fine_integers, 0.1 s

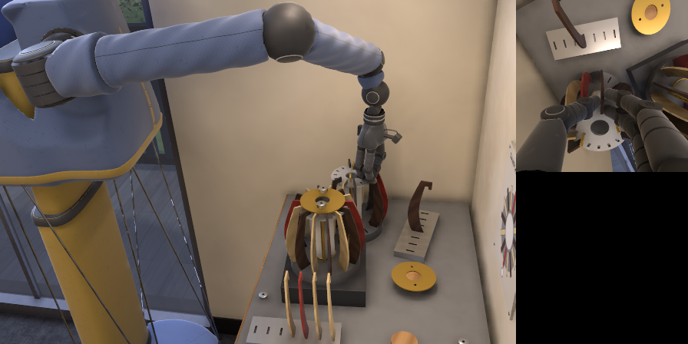R 819 92 219, -4 -2 -100, -53 -85 4, 2, tips 0 -13 177, 15 12 178, -15 12 178. Base. Camera 779 -1311 1071, -19 84 -51, 98 16 -10
81944,9209,21889,29927,-8502,-449,218,0,-1264,17689,1517,1198,17832,-1517,1211,17805,0,0,0

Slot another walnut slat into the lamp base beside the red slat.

81947,9206,21892,29936,-8504,-456,713,0,-1558,17585,1517,1491,17728,-1517,1505,17700,1,1,1
